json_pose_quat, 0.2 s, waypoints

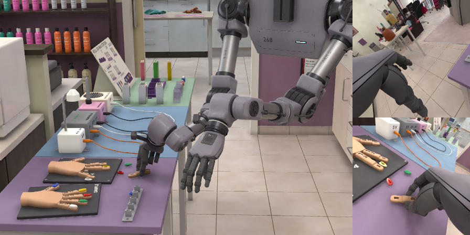R 480 -340 16, 20 -17 -96, -72 -69 -3, 2, tips 14 35 124, 22 61 125, 5 44 72, -11 40 64, -27 38 57. L 675 18 139, 14 -4 -99, -99 -11 -14, 96, tips 15 12 123, 26 -105 124, 5 -106 125, -16 -106 122, -40 -102 103. Base. Camera 1788 748 739, -78 -55 -30, -57 82 -2
{"right": {"position": [0.480, -0.340, 0.016], "rotation": [0.040, 0.911, -0.389, 0.127], "gripper": 0.002, "thumb": [0.014, 0.035, 0.124], "index": [0.022, 0.061, 0.125], "middle": [0.005, 0.044, 0.072], "ring": [-0.011, 0.040, 0.064], "little": [-0.027, 0.038, 0.057]}, "left": {"position": [0.675, 0.018, 0.139], "rotation": [0.033, -0.741, 0.668, -0.065], "gripper": 0.096, "thumb": [0.015, 0.012, 0.123], "index": [0.026, -0.105, 0.124], "middle": [0.005, -0.106, 0.125], "ring": [-0.016, -0.106, 0.122], "little": [-0.040, -0.102, 0.103]}, "base": [0.000, 0.000, 0.000]}

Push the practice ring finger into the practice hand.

{"right": {"position": [0.480, -0.340, 0.025], "gripper": 0.000, "thumb": [0.017, 0.046, 0.120], "index": [0.021, 0.049, 0.121], "middle": [0.005, 0.044, 0.069], "ring": [-0.011, 0.040, 0.061], "little": [-0.027, 0.038, 0.055]}}
